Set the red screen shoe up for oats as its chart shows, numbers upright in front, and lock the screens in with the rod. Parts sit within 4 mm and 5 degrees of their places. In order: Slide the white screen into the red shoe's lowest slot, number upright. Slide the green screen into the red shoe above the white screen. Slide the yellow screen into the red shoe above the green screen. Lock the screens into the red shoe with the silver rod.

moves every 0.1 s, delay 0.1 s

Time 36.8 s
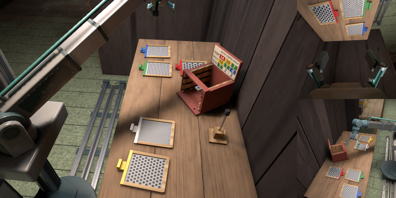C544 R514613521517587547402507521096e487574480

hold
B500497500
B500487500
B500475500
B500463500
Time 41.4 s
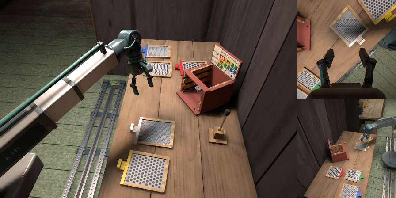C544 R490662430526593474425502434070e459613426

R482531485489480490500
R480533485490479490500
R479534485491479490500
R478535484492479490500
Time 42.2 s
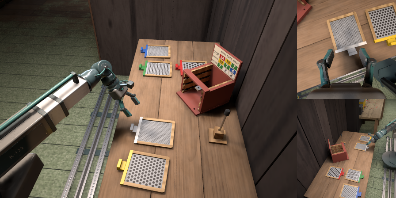C544 R476684420559578478464500407070e429640412

R480528488497483492500
R484522490498486494500
R488517492499489495500
R492512495
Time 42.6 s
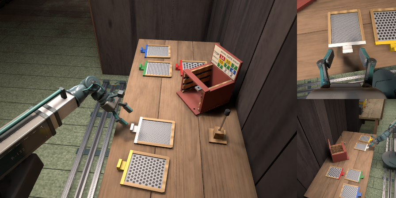C544 R470692417568572486480500402070e419650403

R496507498500497498500
hold
hold
hold
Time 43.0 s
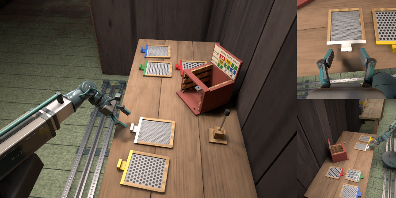C544 R469694416570571488483500401070e417652402

R502504499500500501497
R505509499500500501489
R510517499500500502500
R514524499501500503488
R518529498501499504500
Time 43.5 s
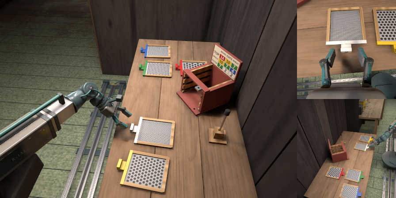C544 R471697416569572488483500401057e420655402

R519530497
R517525497500500502500
R513518498
R508510499500500501500
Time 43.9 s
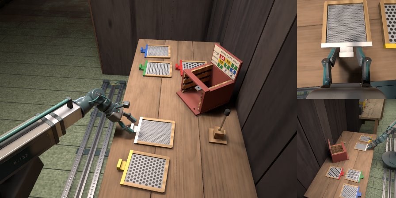C544 R477706415567574489484500401054e426661401

hold
hold
R500501500500500500460
R500500500500500500460
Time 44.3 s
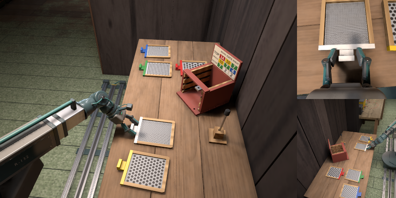C544 R479708415566574489484500401054e427662401

R500500500500500500460
R500500500500500500460
R500500500500500500460
hold
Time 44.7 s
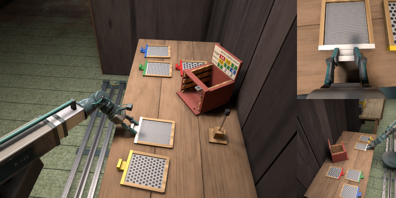C544 R479708415566574489484500401039e427662401

hold
R500496500
R500491500
R500483500
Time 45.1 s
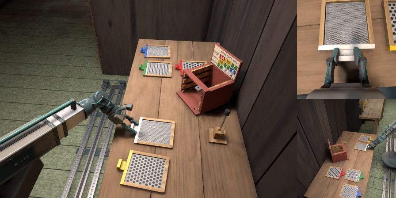C544 R479708415566575489484500401039e427661401

R500478499
R500477500
R500481500
R500488500
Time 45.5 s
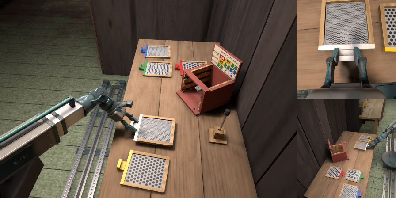C544 R479701415566575489484500401039e427656401

hold
hold
hold
hold
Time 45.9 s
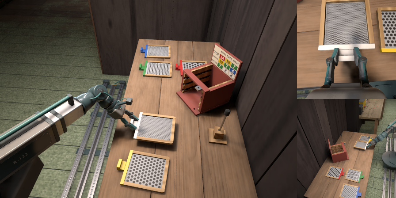C544 R479699415566575489484500401039e427654401

R503499503500498499500
R507499506500496499500
R513499512500491498500
R519500517500487498500
R526500524500483498500
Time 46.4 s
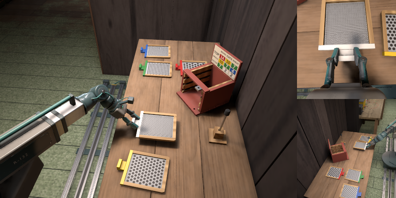C544 R482699418567574495492500400039e429655401

R531500528500480498500
R533499530500479498500
R533499530500479498500
R529499527500481498500
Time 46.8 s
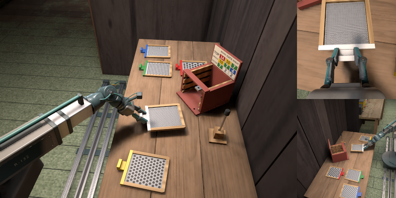C544 R492699427567573510515500401039e438655402

R525499523500484498500
R518499516500488499500
R512499511500492499500
R507499506500492500500
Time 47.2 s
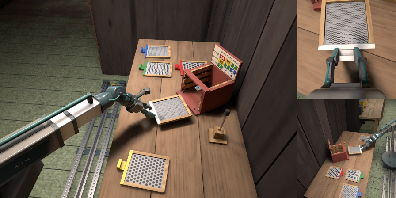C544 R499699434565573520530499405039e446655404

R504499504500491500500
R506500505500490501500
R510502506500490501500
R514503508501493500500
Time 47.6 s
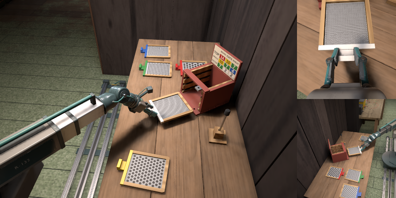C544 R501700435562574527541500409039e449655402

R515504508
R510503506
R505501503500499499500
hold
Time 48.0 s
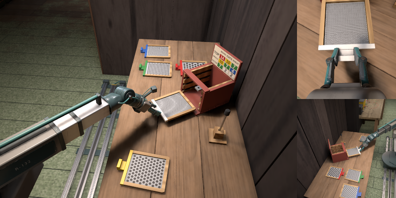C544 R505701438561574529544500410039e453656403

hold
hold
R505499502
R510499505
R516499508
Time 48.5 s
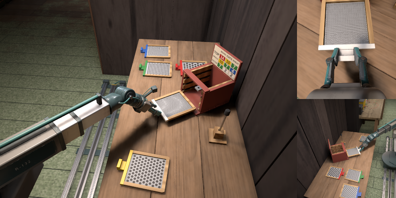C544 R506701438561574530544500410039e455656404

R520499510
R527499513
R534500516
R540500520
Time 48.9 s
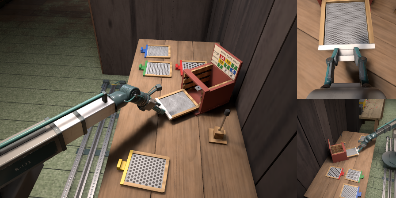C544 R513701441561574530544500410039e462656408

R543500522
R545499523
R545499522
R546499522
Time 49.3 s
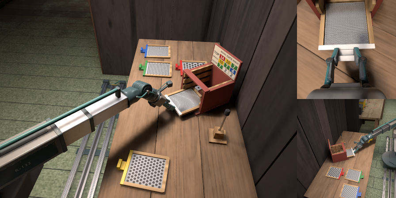C544 R527701448560574529544500410039e476657416

R545499522
R543499521
R539499519
R530499515
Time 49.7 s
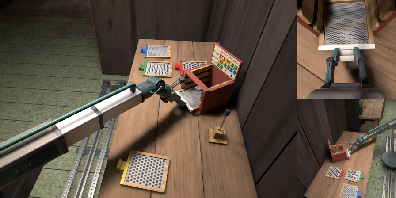C544 R542701455560574529544500410039e490657423

R522499511
R512499506
R506499503
hold
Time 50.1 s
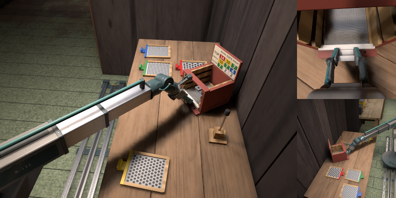C544 R549701459561574529544500410039e496657426

hold
hold
R500500500500500501513
hold
hold
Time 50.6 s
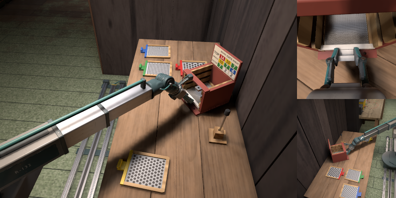C544 R549701459560574529544500410041e496657426

hold
hold
hold
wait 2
R494499497501500499500
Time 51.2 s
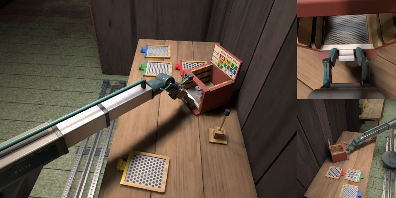C544 R549701459560574530544500410052e496657426

R486496494501500498500
R473493488501500497500
R463490485502501496500
R457490490502502495500
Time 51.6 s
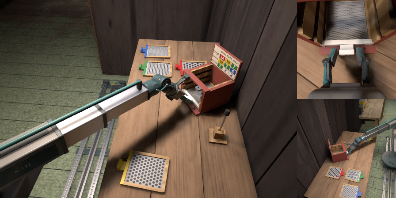C544 R542699456562572530544500410052e488656422

R455491502502504496504
R457493523501506497500
R460495541501508498508
R461497553501509498500
